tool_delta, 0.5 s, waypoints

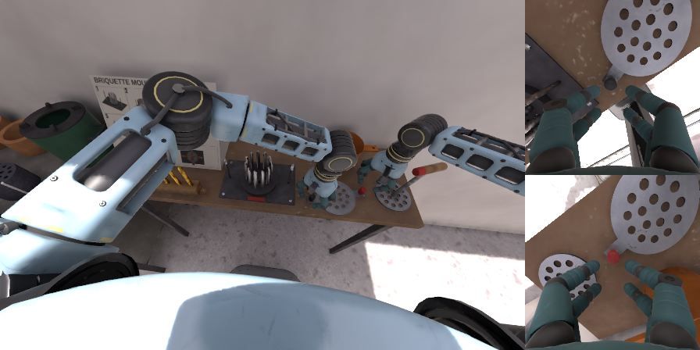R 361 506 297, 0 100 0, -80 0 60, 32, tips 19 -24 131, 19 24 130, -19 24 131, -19 -24 130. L 157 506 241, 0 100 0, 69 0 -72, 32, tips 19 25 131, 19 -24 131, -19 -24 131, -19 24 131. Base. Head 7 57. Camera 1368, 0 84 54, 100 0 0

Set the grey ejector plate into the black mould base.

R503502535500500500484t500506501i500490500m500490501r500510501 L498497534500500500486t500495500i500507500m500509500r500491500 B500500500
